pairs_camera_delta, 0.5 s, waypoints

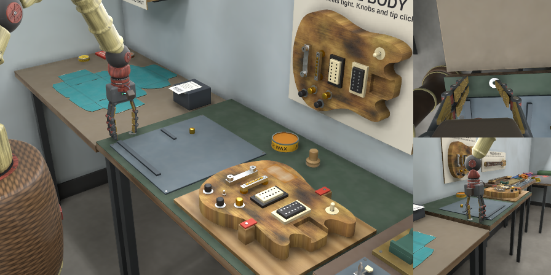R -293 -26 1860, 0 89 46, 82 -26 51, 70. Base. Camera 1695, -2 -88 -47

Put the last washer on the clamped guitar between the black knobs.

position x=-9 y=+6 z=-5 rotation rx=-0.3 ry=-0.2 rz=+0.3 grip=-1 | base forward=+0 left=+0 turn_left=+0.0
